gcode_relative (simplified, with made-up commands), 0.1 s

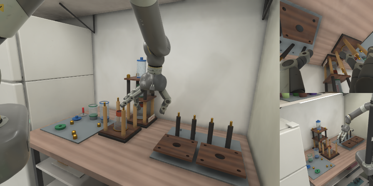R 620 115 198, 11 24 -96, -72 69 9, 86, tips 0 -55 176, 30 125 157, 0 53 178, -30 125 157. Base. Camera 187 -419 417, 56 80 -21, 82 -57 2

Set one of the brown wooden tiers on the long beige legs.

G91 G1 X9.2 Y-14.5 Z-10.5 A-2.1 B1.4 C-3.1 S86.0
